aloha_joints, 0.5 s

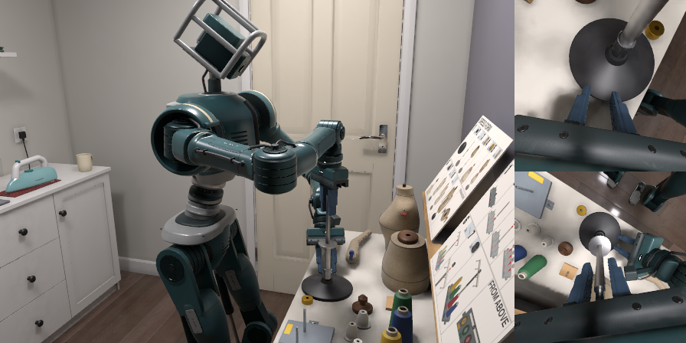R joints 85 27 -84 112 -92 95 -141, 381 -56 1038, 0 0 -100, -71 70 0, 24. L joints 38 35 -77 110 -136 54 3, 366 12 823, 19 -50 -85, -93 -37 1, 30. Torso joints 464. Base. Camera 607 -1141 1437, -36 90 -26, 93 36 -2
[0.665, 0.616, -1.341, 1.912, -2.375, 0.942, 0.048, 0.27, 1.488, 0.473, -1.460, 1.958, -1.610, 1.665, -2.454, 0.22, 0.464, 0.000, 0.000, 0.000]

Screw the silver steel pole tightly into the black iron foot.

[0.663, 0.614, -1.342, 1.908, -2.380, 0.942, 0.050, 0.27, 1.485, 0.472, -1.457, 1.958, -1.611, 1.668, -2.540, 0.00, 0.464, 0.000, 0.000, 0.000]
